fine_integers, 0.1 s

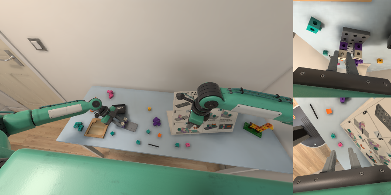R 391 -177 1004, 0 0 -100, 94 -34 0, 32. L 429 211 834, -15 -68 -72, 98 -21 0, 19. Base. Head 6 50. Camera 130 9 1487, 64 7 -77, 11 -99 0
39072,-17742,100440,-25686,-18078,-97,3174,42863,21110,83445,19778,15941,-8084,1934,0,0,0,1099,8729

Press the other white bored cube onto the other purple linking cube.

39109,-17719,100443,-25684,-18079,-98,3174,42850,21097,83082,19777,15964,-8083,33,-1,-4,-3,1101,8729
